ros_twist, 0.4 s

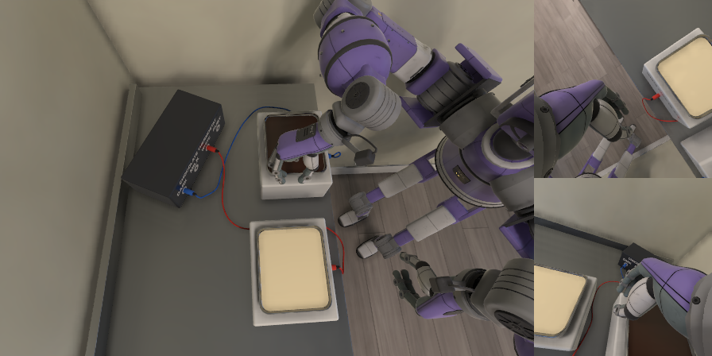R 521 -151 204, 10 23 -97, 81 -58 -5, 24, tips 15 27 124, 24 67 126, 6 66 126, -10 40 66. L 417 105 203, -21 -63 -74, -31 -68 67, 24, tips 15 -27 125, 23 -67 126, 6 -66 125, -10 -40 66. Base. Camera 682 19 749, -19 -32 -93, -90 44 3

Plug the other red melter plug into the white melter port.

finished: true
